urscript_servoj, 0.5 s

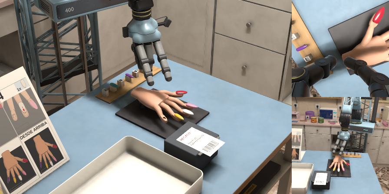R joints 2 25 3 124 -2 30 12, 593 7 949, 3 0 -100, 99 -16 3, 13, tips 0 -19 175, 30 125 157, 0 17 178, -30 125 157. Torso joints 525. Camera 1779 -735 1751, -71 44 -55, 54 84 -2
servoj([0.0277, 0.4382, 0.0470, 2.1619, -0.0408, 0.5158, 0.2104])
rq_move(233)
set_thumb([0.000, -0.019, 0.175])
set_index([0.030, 0.125, 0.157])
set_middle([0.000, 0.017, 0.178])
set_ring([-0.030, 0.125, 0.157])
set_torso([0.525])

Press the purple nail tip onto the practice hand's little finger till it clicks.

servoj([-0.1933, 0.3767, -0.1742, 2.3669, 0.1139, 0.3896, 0.8596])
set_thumb([0.000, -0.020, 0.175])
